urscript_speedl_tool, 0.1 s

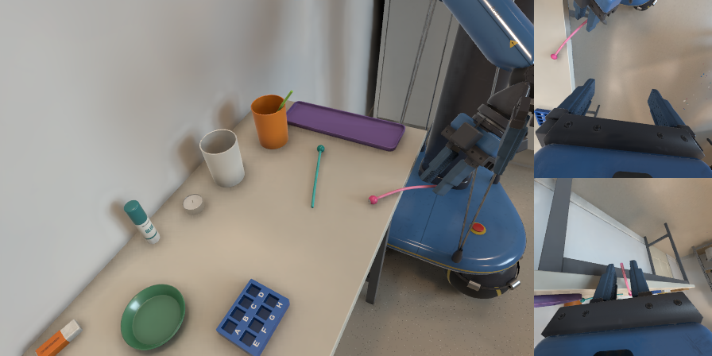R 243 513 435, -62 75 -24, 36 0 -93, 26. L 293 336 284, 0 100 0, 86 0 -51, 94. Camera 1294, -10 72 69, 99 14 0

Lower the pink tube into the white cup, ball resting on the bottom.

speedl(in_tool([0.006, -0.009, 0.005, 0.00, 0.00, 0.00]), a=5) # right
rq_move(186) # right
speedl(in_tool([0.000, 0.000, 0.000, 0.00, 0.00, 0.00]), a=5) # left
rq_move(0) # left
